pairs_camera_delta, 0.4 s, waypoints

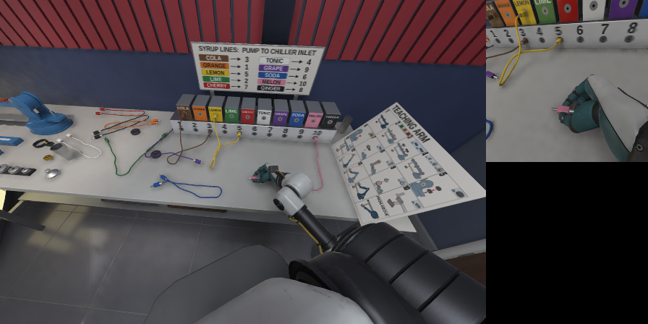R 53 70 709, -68 40 61, 13 -75 64, 1, tips 14 36 124, 15 60 125, 6 44 69, -10 41 61, -21 40 55. Base. Head -25 48. Camera 600, 1 -65 -76

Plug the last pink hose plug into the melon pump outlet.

position x=+0 y=-12 z=-13 rotation rx=+0.0 ry=+0.3 rz=+0.4 grip=-1 thumb thumb_x=+2 thumb_y=+15 thumb_z=-5 index index_x=+3 index_y=-16 index_z=-6 middle middle_x=+0 middle_y=+0 middle_z=-5 ring ring_x=+0 ring_y=+1 ring_z=-4 little little_x=+0 little_y=+1 little_z=-3 | base forward=+0 left=+0 turn_left=+0.0
